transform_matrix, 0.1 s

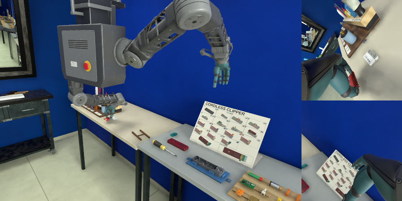R 392 -509 1341, 0 0 -100, 100 0 0, 96, tips 15 -12 123, 21 106 124, 4 106 125, -13 107 122. L 396 372 905, -32 6 -95, -21 -98 0, 27, tips 15 -17 124, 15 -76 125, 6 -43 64, -10 -41 57. Base. Camera -598 -779 1534, 78 55 -30, 59 -81 3
right matrix: -0.001 1.000 0.000 0.392 1.000 0.001 0.001 -0.509 0.001 0.000 -1.000 1.341; gripper: 0.096; thumb: 0.015 -0.012 0.123; index: 0.021 0.106 0.124; middle: 0.004 0.106 0.125; ring: -0.013 0.107 0.122
left matrix: 0.925 -0.211 -0.317 0.396 -0.201 -0.978 0.064 0.372 -0.323 0.004 -0.946 0.905; gripper: 0.027; thumb: 0.015 -0.017 0.124; index: 0.015 -0.076 0.125; middle: 0.006 -0.043 0.064; ring: -0.010 -0.041 0.057
base: 0.000 0.000 0.000

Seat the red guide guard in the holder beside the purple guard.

right matrix: -0.001 1.000 0.000 0.392 1.000 0.001 0.001 -0.509 0.001 0.000 -1.000 1.340
left matrix: 0.964 -0.198 -0.176 0.405 -0.199 -0.980 0.015 0.401 -0.176 0.021 -0.984 0.928; gripper: 0.012; thumb: 0.016 -0.028 0.123; index: 0.016 -0.066 0.124; middle: 0.006 -0.044 0.063; ring: -0.010 -0.041 0.056
